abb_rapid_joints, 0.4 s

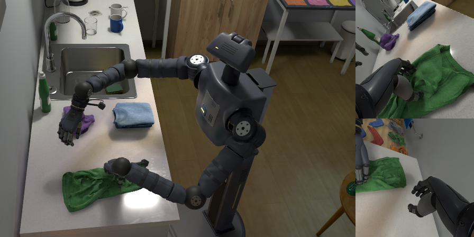R joints 74 35 -65 75 76 -64 -6, 671 -153 132, 0 0 -100, 75 66 0, 30, tips 15 24 124, 21 69 125, 4 70 125, -13 70 121, -27 72 110. L joints 44 14 -39 82 68 -87 -53, 530 17 19, 0 -1 -100, 8 100 -1, 61, tips 14 -9 124, 21 -85 125, 4 -84 125, -13 -85 122, -28 -87 109. Torso joints 755. Base. Camera 917 1126 1434, -37 -65 -66, -91 41 11
T_ROB_R: MoveAbsJ [73.5,34.5,-64.9,75.1,76.2,-64.1,-5.6], vmax, fine, tool0;
T_ROB_R: g_MoveTo 30.4;
T_ROB_R: Set_thumb [14.6,24.2,124.2];
T_ROB_R: Set_index [21.4,69.5,124.9];
T_ROB_R: Set_middle [3.6,69.8,125.1];
T_ROB_R: Set_ring [-12.7,70.4,121.5];
T_ROB_R: Set_little [-27.3,72.1,109.5];
T_ROB_L: MoveAbsJ [44.4,13.8,-38.8,81.6,68.2,-87.2,-52.9], vmax, fine, tool0;
T_ROB_L: g_MoveTo 60.8;
T_ROB_L: Set_thumb [14.2,-8.9,124.0];
T_ROB_L: Set_index [20.7,-85.3,124.6];
T_ROB_L: Set_middle [4.0,-84.2,125.0];
T_ROB_L: Set_ring [-12.7,-84.9,122.0];
T_ROB_L: Set_little [-27.7,-87.2,109.4];
Set_torso [754.5];
Set_base [0.0,0.0,0.0];

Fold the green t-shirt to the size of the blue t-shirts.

T_ROB_R: MoveAbsJ [73.5,34.5,-64.9,75.0,76.2,-64.1,-5.7], vmax, fine, tool0;
T_ROB_R: Set_thumb [14.7,24.6,124.2];
T_ROB_R: Set_index [21.4,69.0,124.9];
T_ROB_R: Set_middle [3.6,69.4,125.1];
T_ROB_R: Set_ring [-12.7,70.5,121.4];
T_ROB_R: Set_little [-27.2,71.7,109.5];
T_ROB_L: MoveAbsJ [42.6,13.9,-40.0,86.0,67.5,-87.9,-50.1], vmax, fine, tool0;
T_ROB_L: g_MoveTo 60.6;
T_ROB_L: Set_thumb [15.1,-8.9,125.0];
T_ROB_L: Set_index [20.3,-85.7,125.1];
T_ROB_L: Set_middle [4.1,-83.9,125.3];
T_ROB_L: Set_ring [-12.7,-84.5,122.0];
T_ROB_L: Set_little [-27.6,-87.2,109.4];
